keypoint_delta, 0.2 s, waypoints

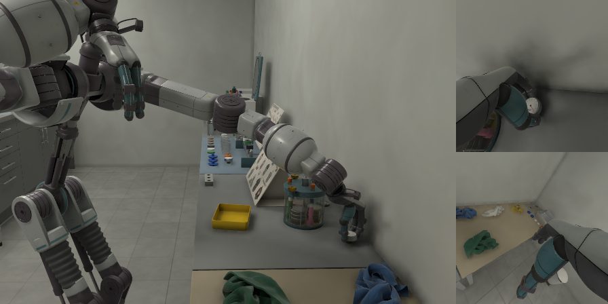R -230 119 902, 0 100 1, 51 1 -86, 119, tips 21 -14 152, 30 130 154, 6 130 155. L 420 583 1242, 1 100 0, -74 1 -67, 41, tips 22 -26 153, 34 -87 154, 9 -88 154. Base. Camera 1417, 0 24 97, 100 -1 0

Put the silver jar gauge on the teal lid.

R501499501499501499500501499t500500500i500500500m500500500 L490460520510500510490500490t501483497i499508498m499508498 B500499500
